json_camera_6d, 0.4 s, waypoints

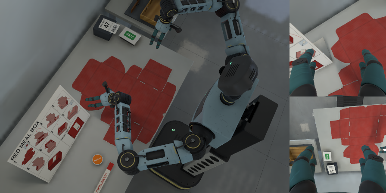R 82 -311 1465, -11 37 92, -51 78 -37, 112, tips 19 -66 131, 19 66 131, -19 66 131, -19 -66 131. L -243 5 1524, -62 -4 78, 73 -41 55, 112, tips 19 66 131, 19 -66 131, -19 -66 131, -19 66 131. Base. Camera 1594, 11 -37 -92
{"right": {"position": [0.082, -0.311, 1.465], "rotation": [0.854, 0.510, -0.106, -0.510, 0.776, -0.372], "gripper": 0.112, "thumb": [0.019, -0.066, 0.131], "index": [0.019, 0.066, 0.131], "middle": [-0.019, 0.066, 0.131], "ring": [-0.019, -0.066, 0.131]}, "left": {"position": [-0.243, 0.005, 1.524], "rotation": [-0.298, -0.911, -0.285, 0.727, -0.410, 0.551], "gripper": 0.112, "thumb": [0.019, 0.066, 0.131], "index": [0.019, -0.066, 0.131], "middle": [-0.019, -0.066, 0.131], "ring": [-0.019, 0.066, 0.131]}, "base": [0.000, 0.000, 0.000]}

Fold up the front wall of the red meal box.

{"right": {"position": [0.083, -0.311, 1.465], "rotation": [0.854, 0.510, -0.105, -0.510, 0.776, -0.372], "gripper": 0.112, "thumb": [0.019, -0.066, 0.131], "index": [0.019, 0.066, 0.131], "middle": [-0.019, 0.066, 0.131], "ring": [-0.019, -0.066, 0.131]}, "left": {"position": [-0.154, 0.057, 1.573], "rotation": [-0.835, -0.551, -0.004, 0.508, -0.773, 0.381], "gripper": 0.112, "thumb": [0.019, 0.066, 0.131], "index": [0.019, -0.066, 0.131], "middle": [-0.019, -0.066, 0.131], "ring": [-0.019, 0.066, 0.131]}, "base": [0.000, 0.000, 0.000]}
